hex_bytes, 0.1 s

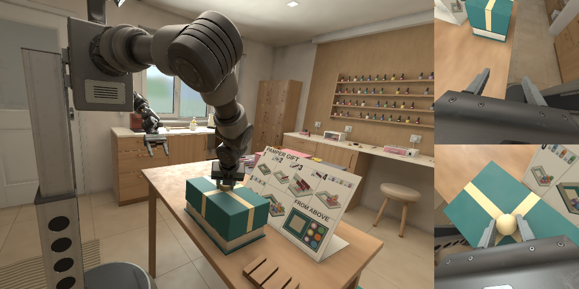R 55 313 682, 0 82 57, 100 0 0, 41. L -278 295 968, 44 62 -65, -82 -1 -57, 70. Base. Camera 466, 2 22 97, 100 -8 0

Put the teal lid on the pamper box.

8017F9806800800800B7B8008008008008008005D6800800800
